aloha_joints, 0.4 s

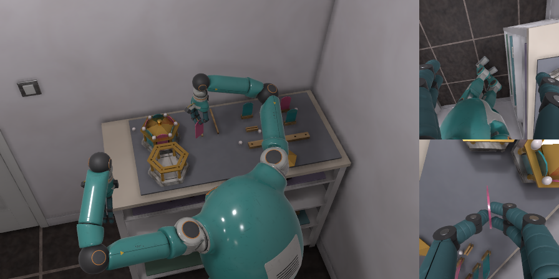R joints 107 71 -59 101 -76 105 -125, 484 -219 212, 4 1 -100, 100 4 4, 0, tips 0 -7 145, 12 8 146, -12 8 146. L joints 124 101 -69 115 -58 111 4, 355 340 287, 0 1 -100, 73 -69 -1, 126, tips 0 75 145, 12 -74 147, -12 -74 147. Torso joints 434. Base. Camera -521 710 1682, 46 -46 -76, -69 -72 1
[2.169, 1.764, -1.206, 2.000, -1.019, 1.935, 0.077, 1.00, 0.000, 0.075, 0.145, 0.012, -0.074, 0.147, -0.012, -0.074, 0.147, 1.864, 1.238, -1.021, 1.764, -1.331, 1.825, -2.181, 0.00, 0.000, -0.007, 0.145, 0.012, 0.008, 0.146, -0.012, 0.008, 0.146, 0.434, 0.000, 0.000, 0.000]

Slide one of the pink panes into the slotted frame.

[2.167, 1.764, -1.207, 2.001, -1.020, 1.932, 0.075, 1.00, 0.000, 0.075, 0.145, 0.012, -0.074, 0.147, -0.012, -0.074, 0.147, 2.044, 0.985, -1.165, 1.554, -1.320, 1.784, -2.309, 0.00, 0.000, 0.005, 0.139, 0.012, -0.002, 0.142, -0.012, 0.000, 0.143, 0.435, 0.000, 0.000, 0.000]
